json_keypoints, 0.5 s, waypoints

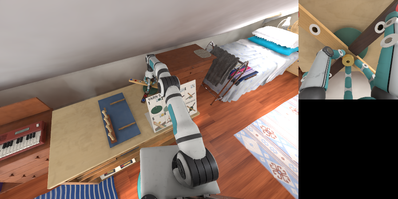R 800 105 91, 0 0 -100, 56 83 0, 37, tips 0 -27 146, 112 -36 129, 16 21 146, -16 22 146, -113 -36 129. Base. Camera 19 182 828, 61 -5 -79, -8 -100 0
{"arm": {"points": [799.9, 105.4, 210.9, 783.7, 81.3, 91.0, 815.5, 128.9, 90.8], "thumb": [0.0, -26.6, 146.2], "index": [112.5, -36.5, 129.1], "middle": [16.0, 21.3, 146.2], "ring": [-15.7, 21.5, 146.2], "little": [-112.5, -36.4, 129.2]}, "base": [0.0, 0.0, 0.000]}

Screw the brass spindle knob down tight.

{"arm": {"points": [800.3, 104.9, 211.9, 813.0, 79.6, 91.8, 786.8, 131.0, 92.1], "thumb": [0.0, -26.5, 146.6], "index": [112.7, -36.2, 129.1], "middle": [16.1, 21.4, 146.2], "ring": [-15.5, 21.2, 145.9], "little": [-112.6, -36.4, 129.1]}, "base": [0.1, -0.1, 0.000]}
